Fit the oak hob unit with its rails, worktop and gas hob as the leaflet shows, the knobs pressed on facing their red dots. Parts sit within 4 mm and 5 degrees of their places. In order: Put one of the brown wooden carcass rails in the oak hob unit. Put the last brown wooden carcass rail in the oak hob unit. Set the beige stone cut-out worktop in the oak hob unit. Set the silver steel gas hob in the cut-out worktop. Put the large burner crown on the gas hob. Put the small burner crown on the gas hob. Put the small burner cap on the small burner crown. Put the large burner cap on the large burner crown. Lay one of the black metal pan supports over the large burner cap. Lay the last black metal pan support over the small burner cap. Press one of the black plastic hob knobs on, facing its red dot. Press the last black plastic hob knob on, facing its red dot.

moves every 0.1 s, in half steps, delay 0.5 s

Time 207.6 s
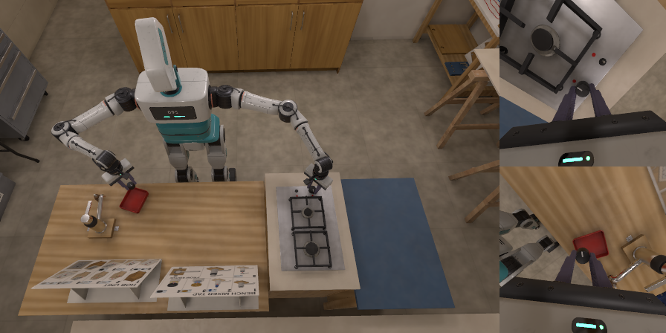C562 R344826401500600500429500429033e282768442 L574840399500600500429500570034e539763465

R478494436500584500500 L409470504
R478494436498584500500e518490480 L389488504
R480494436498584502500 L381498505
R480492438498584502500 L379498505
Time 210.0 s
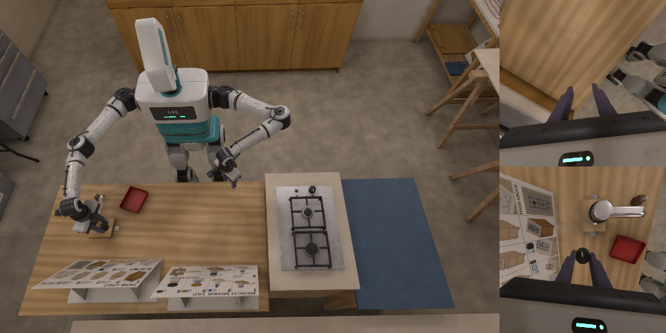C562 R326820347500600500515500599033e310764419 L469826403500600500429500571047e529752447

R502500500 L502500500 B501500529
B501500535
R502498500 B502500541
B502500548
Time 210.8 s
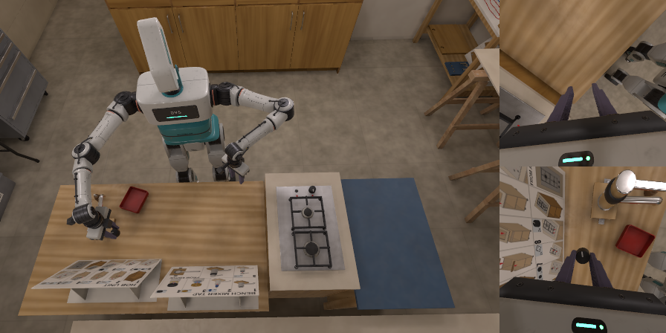C562 R343820339500600500504500600033e318764410 L479826410500600500422500563047e533752459

B503500573
B503501576
L500500502 B503501578
B503500580
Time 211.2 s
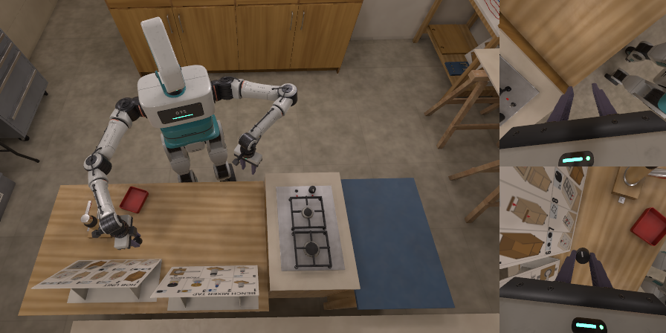C562 R372820329500600500487500599033e334764397 L494826423500600500413500549047e539752479

B503500582
B503500583
B503500583
B503500583
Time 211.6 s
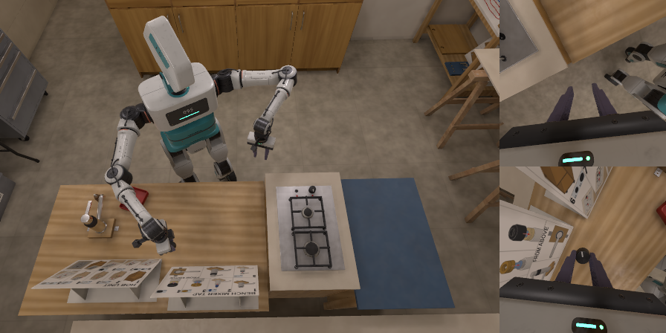C562 R412820325500600500465500594033e359764382 L510826443500600500404500527047e541752508

L500500500 B503500582
B503500579
B503501577
B503501574
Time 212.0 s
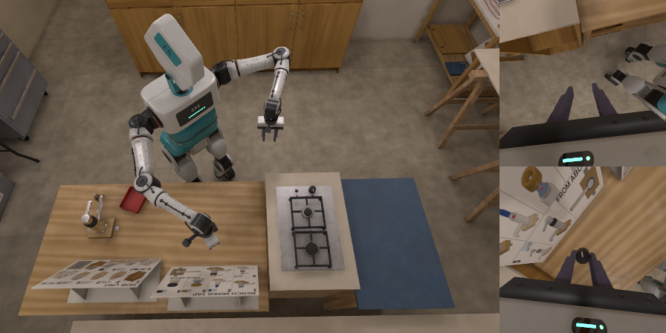C562 R461820333500600500440500580033e399764372 L522826474500600500400500499047e532752548

B503500571
R500500500500500498500 B503500566
B502500562
B502500556
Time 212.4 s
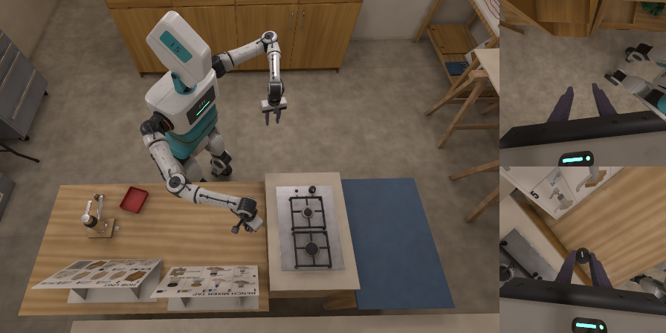C562 R501820350500600500423500563033e430764373 L526826502500600500403500475047e517752576

L500500500 B502500551
R498500498 L500500498 B502500545
B501500538
B501500531
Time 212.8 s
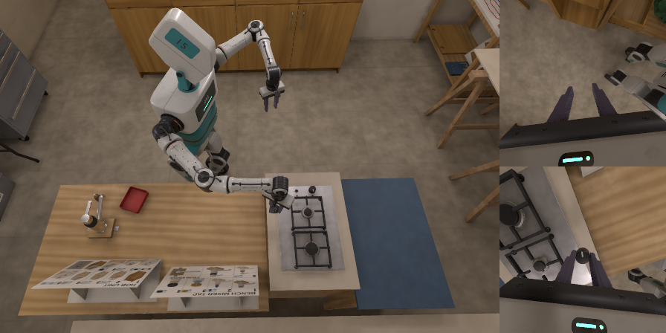C562 R527820369500600500412500548033e451764378 L524826523500600500410500457047e504752593

B501500525
R500500498 L500500498 B501500518
R498500496 L502500498500502500500 B500500510
L500500498
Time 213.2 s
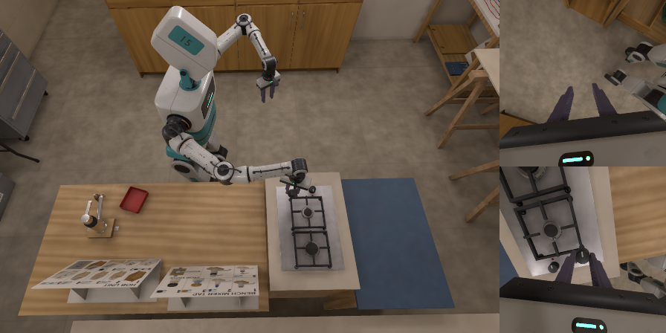C562 R547820390500600500406500533033e472764387 L519826541500600500418500443047e486752608

hold
hold
hold
hold
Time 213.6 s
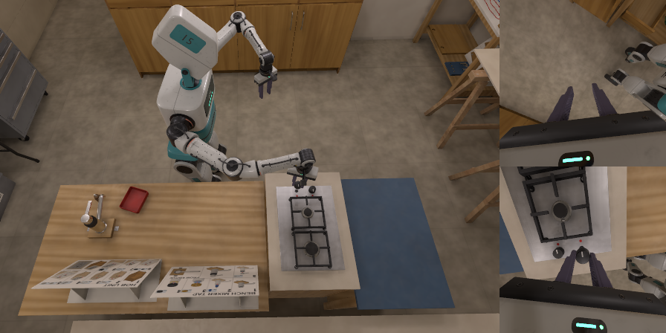C562 R553820397500600500404500528033e479764391 L517826547500600500421500439047e480752612

R502516502
R503530506
R503538506500498500500
R505534507
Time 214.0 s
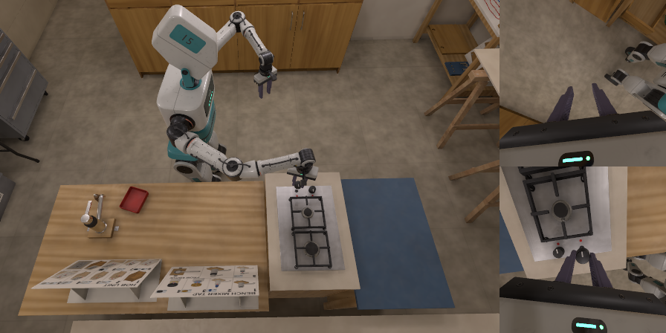C562 R553820397501600500404500528033e478764390 L516826547500600500421500439047e480752612

R502520504
hold
hold
R500500500
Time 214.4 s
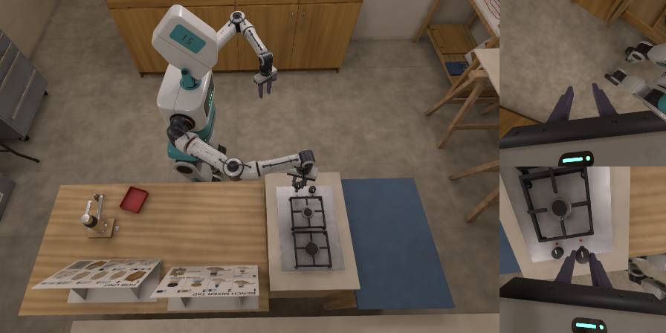C562 R553826398500600500404500527033e479767391 L516826547500600500421500439047e480752612

hold
hold
hold
hold
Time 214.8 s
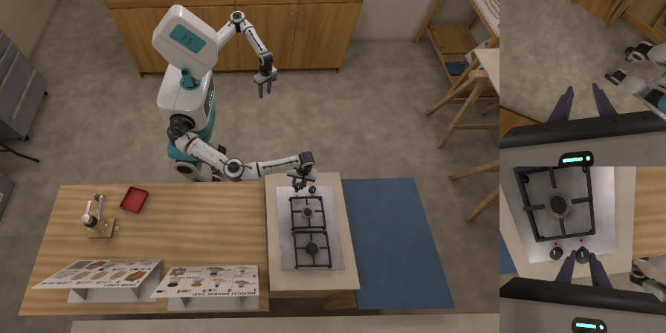C562 R554828399501600500404501527033e479768391 L516826547500600500421500439047e480752612

hold
R502512498
R502528498
R500538500
R500540500
R500532500
R500522500
R500510500
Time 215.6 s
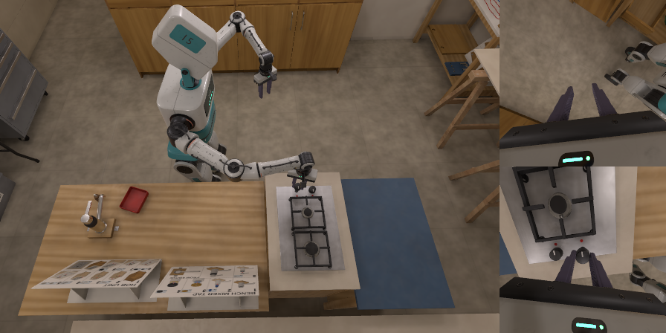C562 R554831398501600500404500527033e479769391 L516826547500600500421500439047e480752612

R500504500
hold
hold
hold
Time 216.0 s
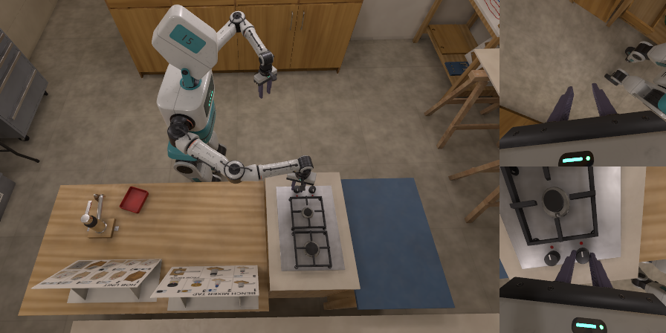C562 R554838398500600500404500527033e479772391 L516826547500600500421500439047e480752612

R500504500
R500508500
R500514500
R500516500
R500522500
R500526500
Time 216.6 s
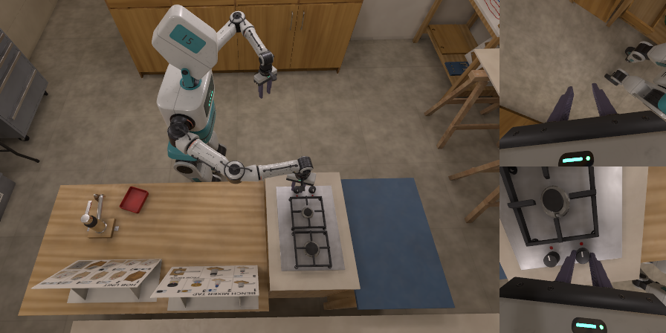C562 R554839398501600500404501527033e479773391 L516826547500600500421500439047e480752612

hold
hold
hold
R500516498
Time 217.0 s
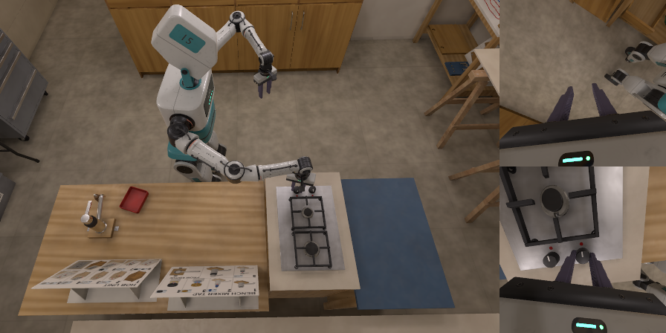C562 R554839398501600500404501527033e479773391 L516826547500600500421500439047e480752612

R500508498
R500500498
R500494498
R500492498
hold
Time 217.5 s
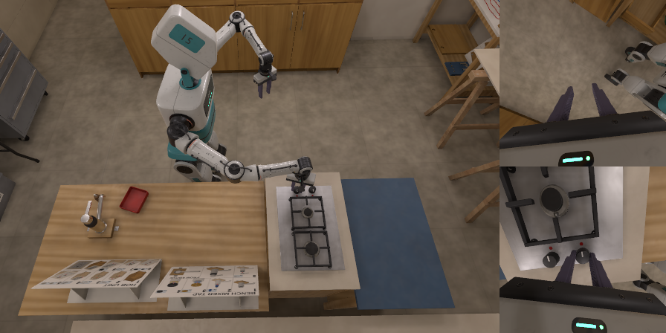C562 R554840399501600500404501527033e479774392 L516826547500600500421500439047e480752612

hold
hold
hold
R500492498500500502514
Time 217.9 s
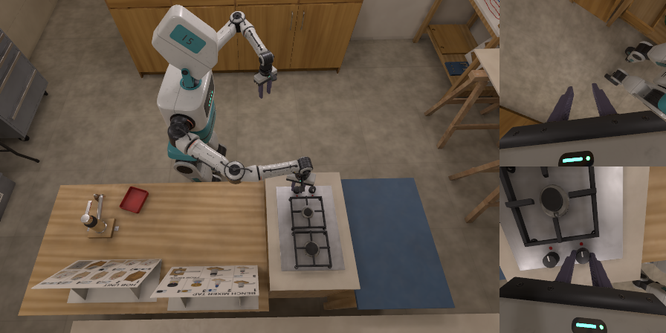C562 R554840399501600500404500527033e479774391 L516826547500600500421500439047e480752612

hold
hold
R500492498500500500500
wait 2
R500494502
R500482502
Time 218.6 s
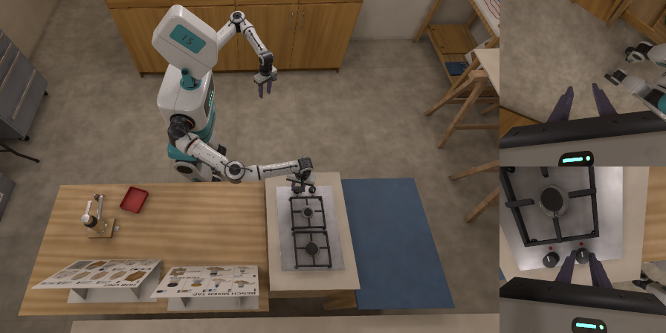C562 R554840399500600500404500527033e479774391 L516826547500600500421500439047e480752612

R500462500
R500442500e504466500
R500426500
R498420500
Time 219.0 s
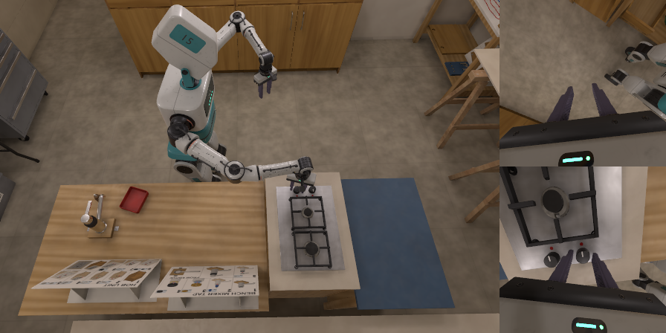C562 R554838398500600500404500527047e479773391 L516826547500600500421500439047e480752612

R500428500
R500444500
R500466500
hold
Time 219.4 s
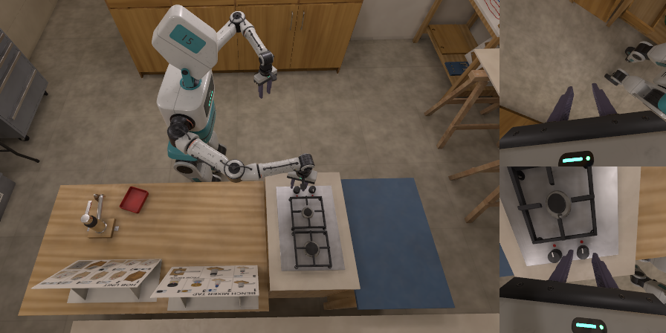C562 R554828398500600500404500527047e479767391 L516826547500600500421500439047e480752612

hold
hold
R500500500
hold
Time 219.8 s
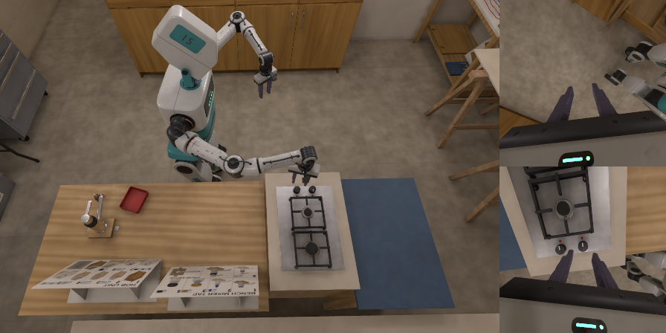C562 R554814398500600501404500527047e480761393 L516826547500600500421500439047e480752612

hold
hold
hold
hold
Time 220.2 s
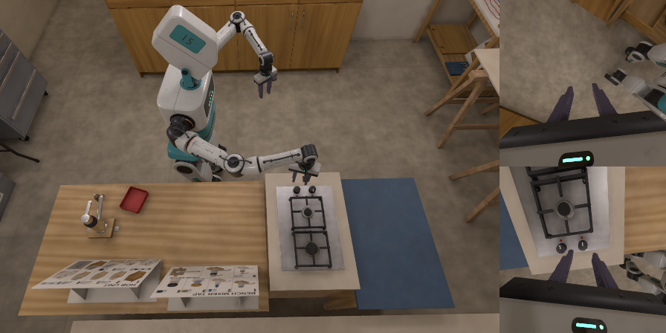C562 R554814398500600500404500527047e480761393 L516826547500600500421500439047e480752612

hold
hold
hold
hold
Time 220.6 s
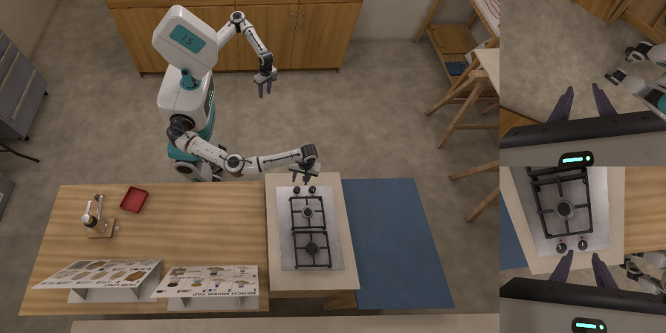C562 R554814398500600500404500527047e480761393 L516826547500600500421500439047e480752612

hold
hold
hold
hold
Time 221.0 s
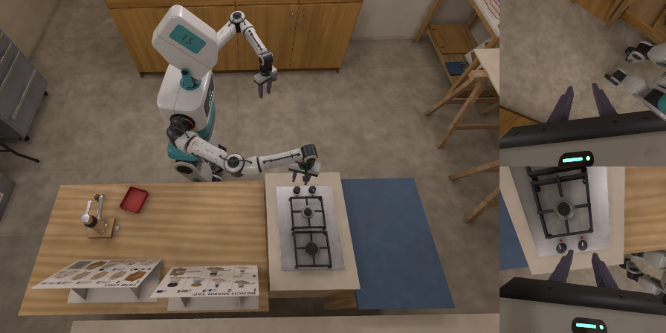C562 R554814398500600500404500527047e480761393 L516826547500600500421500439047e480752612

done
